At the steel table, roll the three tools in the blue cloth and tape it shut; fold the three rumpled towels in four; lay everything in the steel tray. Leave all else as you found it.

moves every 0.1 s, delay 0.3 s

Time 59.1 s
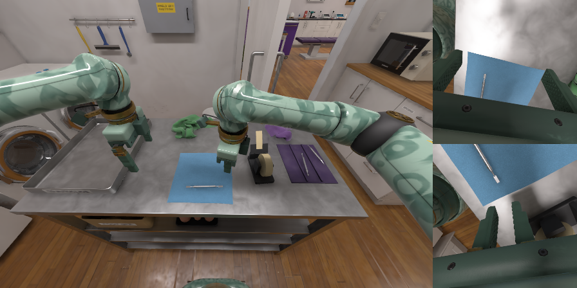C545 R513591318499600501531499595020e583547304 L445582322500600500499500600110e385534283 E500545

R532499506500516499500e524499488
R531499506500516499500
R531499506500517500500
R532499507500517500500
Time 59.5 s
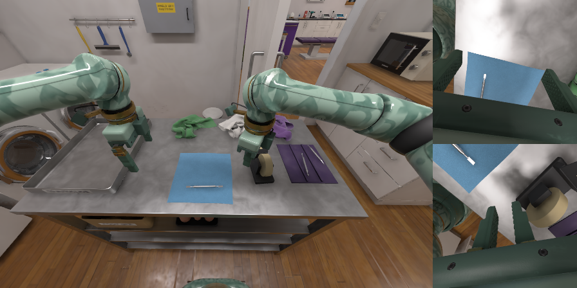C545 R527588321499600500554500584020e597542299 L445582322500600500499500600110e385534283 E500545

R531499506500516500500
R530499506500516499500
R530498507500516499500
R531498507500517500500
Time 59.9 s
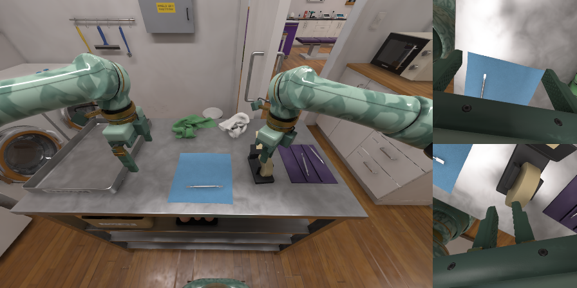C545 R542588324500600500574500568020e607541293 L445582322500600500499500600110e385534283 E500545

R531499506500517500500
R531501507500516500500
R531504508500516500500
R530509510500517499500
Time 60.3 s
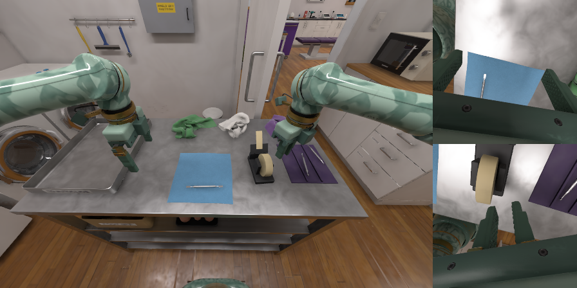C545 R555587327500600500588500547020e615540286 L445582322500600500499500600110e385534283 E500545

R530513512500517499500
R529518513500516500500
R529521514500516500500
R529521514500516500500
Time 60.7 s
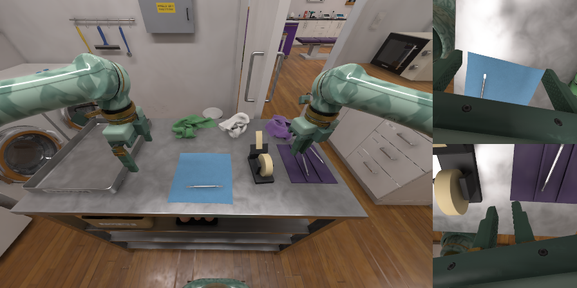C545 R569590331500600500597500523020e621540280 L445582322500600500499500600110e385534283 E500545

R528522514501516500500
R525522512501514500500
R520522510501511499500
R513521507501507499500
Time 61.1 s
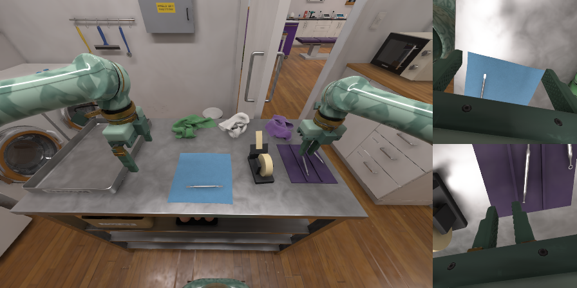C545 R582598337500600499600500498020e624544277 L445582322500600500499500600110e385534283 E500545

R506520504500504500500
R502519501
R500515500501500500500
R500511500
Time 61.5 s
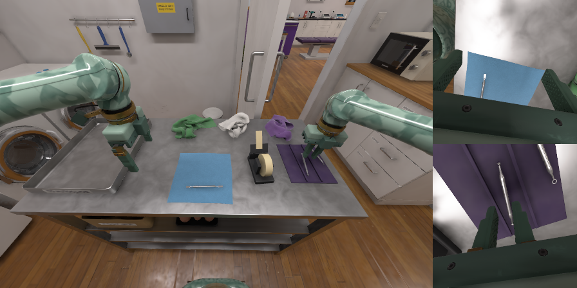C545 R591608341500600500598500481020e624548276 L445582322500600500499500600110e385534283 E500545

R500506500
R500502499
hold
hold
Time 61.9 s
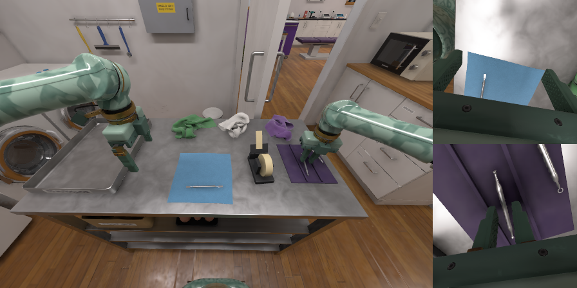C545 R592616342500600500598500479020e623551277 L445582322500600500499500600110e385534283 E500545

hold
R500500500
R499501500
R499502500
R500503500
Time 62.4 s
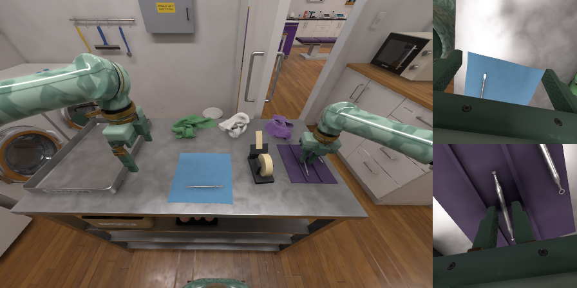C545 R592616342500600500598500480020e623551277 L445582322500600500499500600110e385534283 E500545

R500503500
R500499499
hold
R500500500
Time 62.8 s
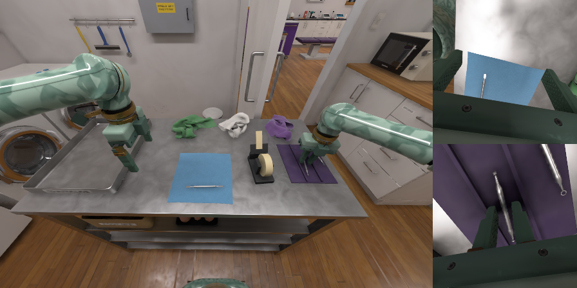C545 R592617342500600500598500480020e623552277 L445582322500600500499500600110e386534283 E500545

hold
hold
hold
R502499499
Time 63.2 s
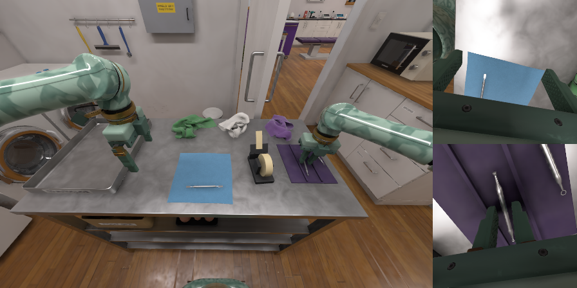C545 R592617342500600500598500480020e623552277 L445582322500600500499500600110e385534283 E500545

R503499499
hold
R501499500
hold
hold
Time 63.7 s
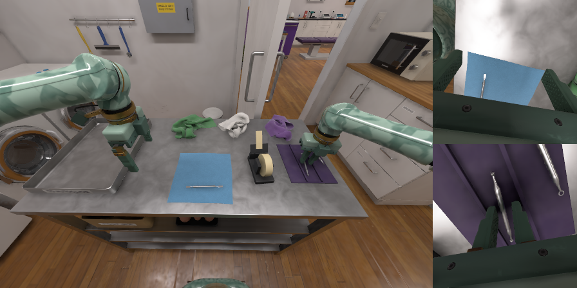C545 R593617342500600500598500480020e623552276 L445582322500600500499500600110e385534283 E500545

hold
R500500499
R500502499
R500503499
R500503500
R500503500
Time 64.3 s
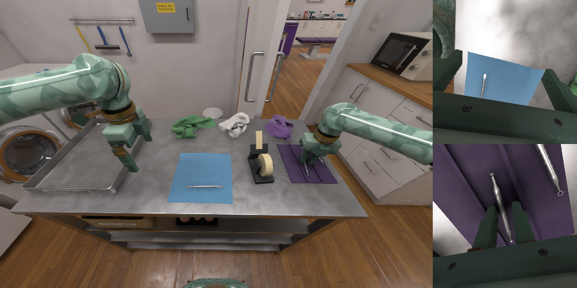C545 R593617342500600500598500480020e623552276 L445582322500600500499500600110e385534283 E500545

R500502499
R500501499
hold
hold
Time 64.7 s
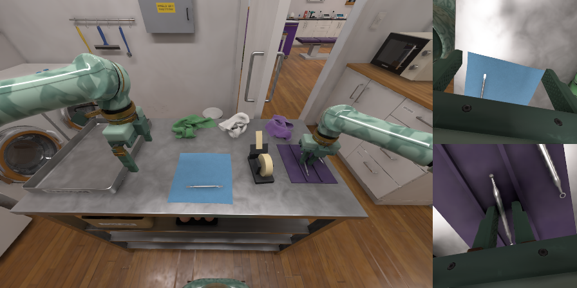C545 R593619342500600500598500480020e623552276 L445582322500600500499500600110e385534283 E500545

R500500500500500500496
hold
R500500499500500500496
hold
R500500500500500500497
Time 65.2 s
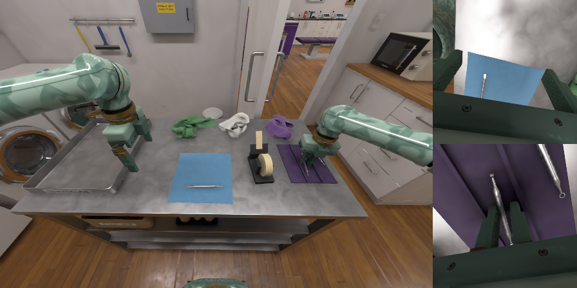C545 R593619342500600500598500480016e623553277 L445582322500600500499500600110e385534283 E500545

hold
R500500500500500500497
hold
hold
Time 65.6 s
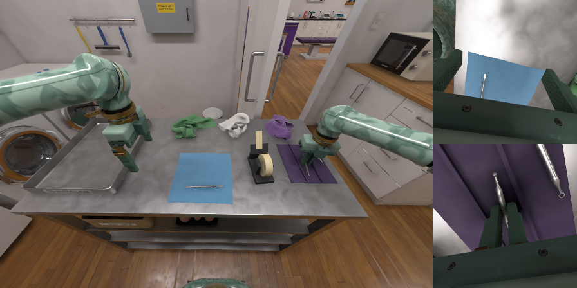C545 R593619342500600500598500479009e623553277 L445582322500600500499500600110e385534283 E500545

hold
R499496500
R498491499
R497484499500499500500
R496478498500497500500
R493473497500496500500
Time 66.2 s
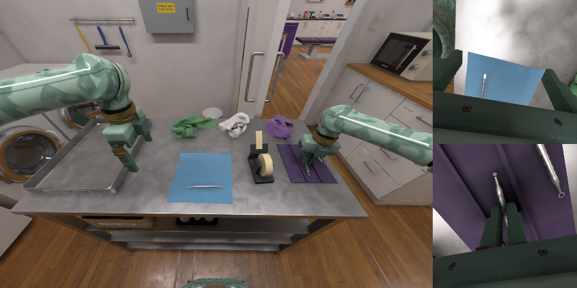C545 R593618342500600500598500480008e623552277 L445582322500600500499500600110e385534283 E500545

R489471496500494500500
R484472493500490500500
R481475491500488500500
R478477490500485500500
